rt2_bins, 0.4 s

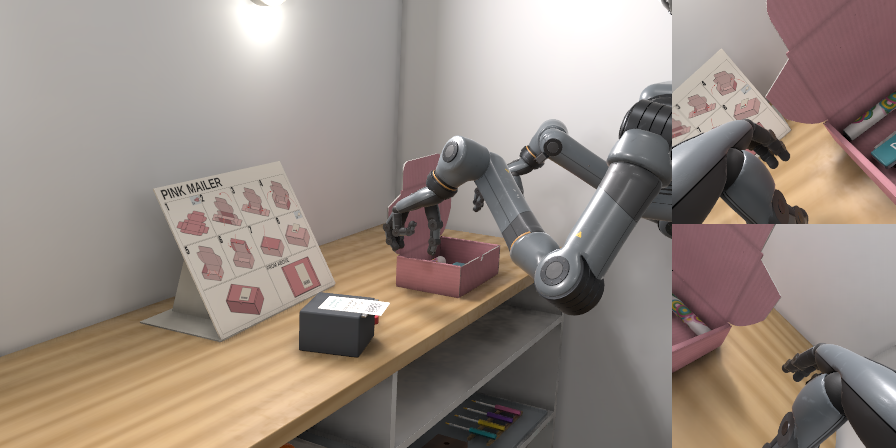R 524 -287 974, 4 -1 -100, 99 14 4, 96, tips 17 -13 122, 29 106 123, 6 107 125, -18 107 121. L 530 185 976, 0 0 -100, -100 0 0, 59, tips 17 -10 124, 27 -84 125, 6 -86 125, -13 -40 67. Base. Camera -218 1747 1406, 50 -84 -22, -85 -52 2

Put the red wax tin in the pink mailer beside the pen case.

0 128 128 129 128 128 128 0 128 128 128 128 128 128 128 128 128 128 128 128 142 207 127 128 128 128 119 128 124 128 128 131 128 128 131 128 128 128 126 128 128 128
